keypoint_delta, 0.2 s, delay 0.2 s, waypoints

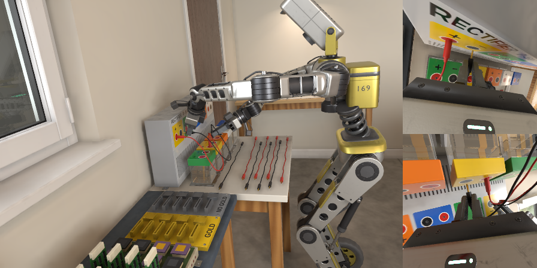R 12 418 1386, -90 43 -13, 14 0 -99, 10. L -89 365 1282, -29 82 49, 26 -43 86, 11. Base. Camera 579, -3 29 96, 99 11 0

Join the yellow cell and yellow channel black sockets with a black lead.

R500512500501501491498501510 L489500503495505491501496509 B500500500
